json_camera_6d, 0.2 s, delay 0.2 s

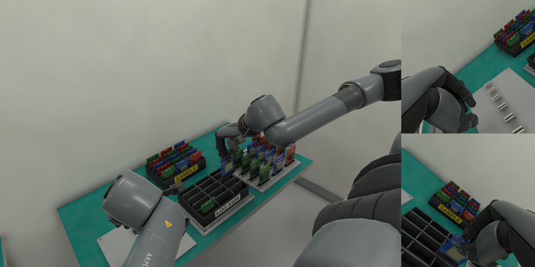R 81 71 774, 3 82 57, -66 -41 63, 0, tips 16 40 123, 24 53 124, 6 53 124, -14 42 56. L -155 211 581, 4 82 57, 63 42 -65, 10, tips 16 -34 123, 25 -60 124, 6 -60 124, -13 -40 67. Camera 643, -9 -85 -52
{"right": {"position": [0.081, 0.071, 0.774], "rotation": [-0.748, 0.397, -0.532, -0.663, -0.411, 0.626], "gripper": 0.000, "thumb": [0.016, 0.040, 0.123], "index": [0.024, 0.053, 0.124], "middle": [0.006, 0.053, 0.124], "ring": [-0.014, 0.042, 0.056]}, "left": {"position": [-0.155, 0.211, 0.581], "rotation": [0.774, -0.381, 0.506, 0.632, 0.419, -0.652], "gripper": 0.010, "thumb": [0.016, -0.034, 0.123], "index": [0.025, -0.060, 0.124], "middle": [0.006, -0.060, 0.124], "ring": [-0.013, -0.040, 0.067]}}

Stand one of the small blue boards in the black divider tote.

{"right": {"position": [0.065, 0.119, 0.744], "rotation": [-0.747, 0.397, -0.534, -0.664, -0.409, 0.626], "gripper": 0.000, "thumb": [0.019, 0.055, 0.117], "index": [0.023, 0.043, 0.121], "middle": [0.006, 0.046, 0.120], "ring": [-0.013, 0.042, 0.056]}, "left": {"position": [-0.155, 0.211, 0.581], "rotation": [0.775, -0.380, 0.505, 0.631, 0.421, -0.652], "gripper": 0.009, "thumb": [0.016, -0.034, 0.123], "index": [0.025, -0.060, 0.124], "middle": [0.006, -0.059, 0.124], "ring": [-0.013, -0.040, 0.067]}}
